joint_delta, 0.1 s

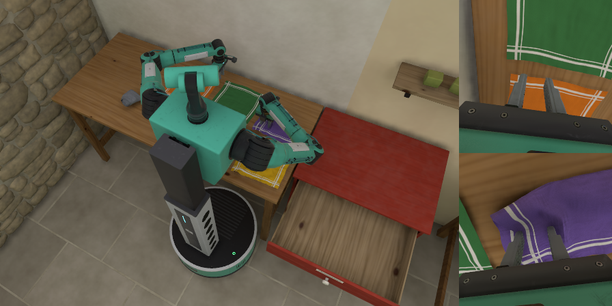R joints 46 24 -70 95 50 -92 64, 529 -74 814, 0 0 -100, -1 -100 0, 38. L joints 67 45 -76 86 74 -85 -47, 646 293 921, 1 -1 -100, -100 -5 -1, 28. Torso joints 718. Base. Camera -536 -533 2385, 43 29 -85, 51 -86 -4

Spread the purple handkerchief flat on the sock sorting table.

R500494498495498500502508
